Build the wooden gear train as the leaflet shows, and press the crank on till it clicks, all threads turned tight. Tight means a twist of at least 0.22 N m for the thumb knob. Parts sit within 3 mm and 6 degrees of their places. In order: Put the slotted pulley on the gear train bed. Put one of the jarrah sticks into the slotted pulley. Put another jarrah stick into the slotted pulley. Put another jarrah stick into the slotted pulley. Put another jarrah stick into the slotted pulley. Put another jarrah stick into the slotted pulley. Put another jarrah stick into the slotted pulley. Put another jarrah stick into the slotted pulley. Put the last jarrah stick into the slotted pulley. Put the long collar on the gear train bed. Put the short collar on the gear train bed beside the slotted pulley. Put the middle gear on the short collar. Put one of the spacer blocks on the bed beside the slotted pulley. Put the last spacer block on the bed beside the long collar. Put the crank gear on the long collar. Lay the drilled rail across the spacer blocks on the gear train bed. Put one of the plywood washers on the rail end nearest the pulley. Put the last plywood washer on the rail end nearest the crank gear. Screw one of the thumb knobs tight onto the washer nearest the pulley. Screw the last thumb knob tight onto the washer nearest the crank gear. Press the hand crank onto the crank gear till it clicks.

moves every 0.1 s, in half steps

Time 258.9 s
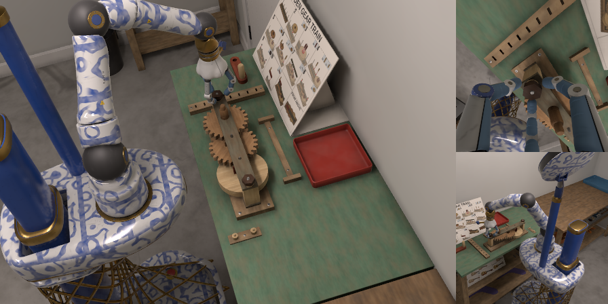C549 R455781552499600500561500421040t500472646i525514647m476514646e394679517

R500500500500382500500
R500498500500382500500e522486479
R499498498500380500500
R499500498500380500500
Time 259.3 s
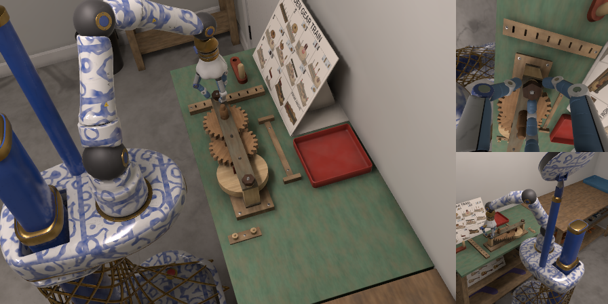C549 R455781552500600500600500495040t500472646i525514647m475514646e399675512

R502500499500380500500
R502500499500382500500
R500498500501382502500e516496485
R500498500500382500500
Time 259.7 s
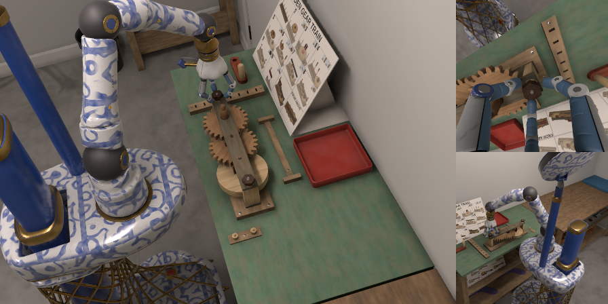C549 R455781552499600500561500580040t500472646i525514647m475514646e404674508

R500500500500380500500
R500500500500380500500
R500498500500382500500
R500498500500382500500
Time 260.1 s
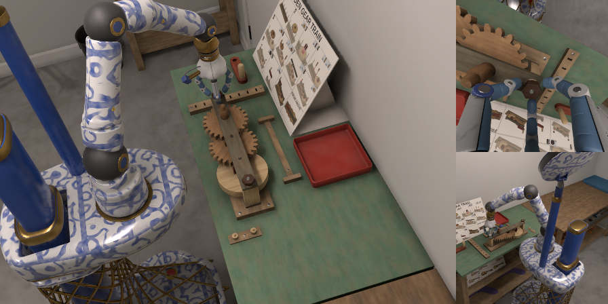C549 R455781552500600500489500599040t500472646i525514647m475514646e408673504

R500500500500380500500
R500500500500380500500e512500493
R500500500500380500500
R500500500499382498500
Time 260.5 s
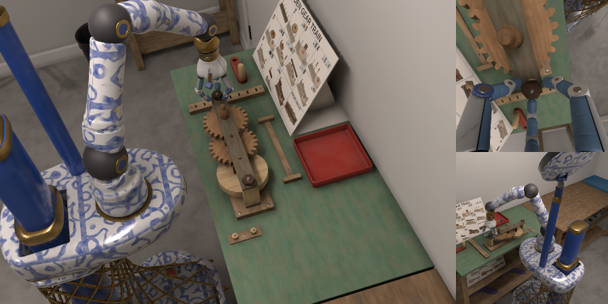C549 R455781552499600500411499546040t500472646i525514647m475514646e411673502

R502500499500384500500
R499498498500392500500t500503500i496498500m503498500
R499498498500414500500t500509500i491495500m508496500
R500500500500442500500i493496500
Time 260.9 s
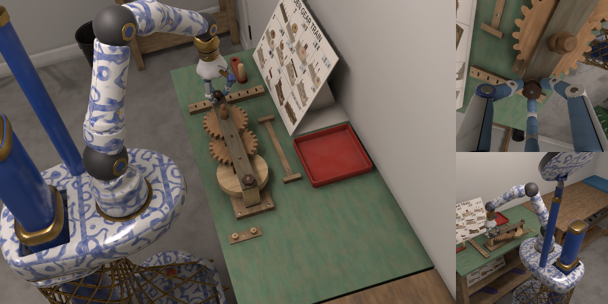C549 R455781552500600500401499483033t500475646i522512647m478512646e414673499

R500500500500470500500t500504499i494497498m505497498
R500500500500502500500t500507496i488493493m511493494
R500500500500540500500t500513493i480489488m519489489
R500500500500572500500t500514493i480489488m519489489
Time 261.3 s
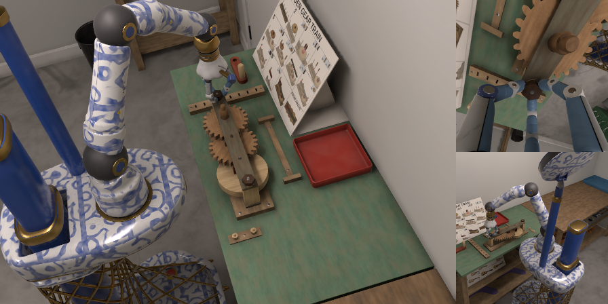C549 R455781552499600500401499489025t500479645i518510646m482510645e414673499

R500498500500598500500e481500512
R500498500500612500500m518490490
R500498500500618500500
R500498500500620500500i481490489
